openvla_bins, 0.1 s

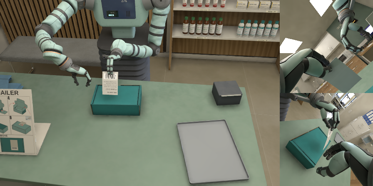R -275 -46 1240, 2 78 63, 100 1 -4, 34, tips 12 16 105, 18 63 105, 3 63 105. L -144 -97 1260, -5 97 -24, 8 24 97, 0, tips 14 -38 103, 18 -44 104, 4 -45 104. Base. Camera 967, -4 -75 -67

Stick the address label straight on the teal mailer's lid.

130 129 128 128 128 128 107 128 128 128 128 128 128 128 128 128 128 130 129 128 128 128 0 128 128 128 128 128 128 128 128 128 128 128 128
